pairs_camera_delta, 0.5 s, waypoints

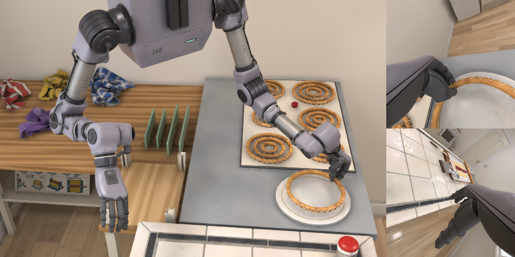R -225 239 1384, -22 87 44, 53 49 -70, 96, tips 15 -12 123, 26 105 124, 5 106 125, -16 106 122, -40 102 103. L 507 177 1770, -14 85 51, -85 17 -51, 8, tips 15 -35 124, 22 -59 124, 5 -59 124, -12 -43 55, -28 -40 51. Base. Camera 1253, -3 -81 -59

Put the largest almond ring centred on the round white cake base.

R: position x=+0 y=+0 z=+0 thumb thumb_x=+0 thumb_y=+0 thumb_z=+0 index index_x=+0 index_y=+0 index_z=+0 middle middle_x=+0 middle_y=+0 middle_z=+0 ring ring_x=+0 ring_y=+0 ring_z=+0 | L: position x=+0 y=+18 z=+13 rotation rx=+2.4 ry=+2.5 rz=-3.6 grip=-8 thumb thumb_x=+2 thumb_y=-16 thumb_z=-6 index index_x=-1 index_y=+6 index_z=-2 middle middle_x=+0 middle_y=+5 middle_z=-2 ring ring_x=+0 ring_y=+1 ring_z=+1 little little_x=+0 little_y=+0 little_z=+0 | base forward=+0 left=+0 turn_left=+0.0
